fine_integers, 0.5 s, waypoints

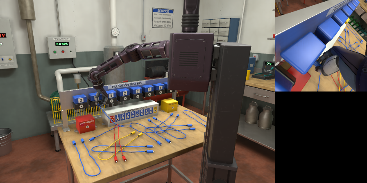R 574 -237 982, 30 23 -92, -61 -70 -37, 9, tips 14 27 104, 18 49 106, 3 49 105, -11 44 103, -24 44 92. Base. Camera 40 840 1414, 24 -93 -28, -97 -26 0
57435,-23672,98218,-26080,10010,-2863,869,1362,2729,10445,1837,4861,10608,296,4855,10504,-1079,4353,10274,-2354,4379,9199,0,0,0

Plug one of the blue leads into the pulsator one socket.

57803,-23986,98286,-26101,10005,-2946,0,1497,4923,9574,1672,3472,10057,364,4323,10253,-968,4027,10095,-2346,4376,9200,4,-4,0
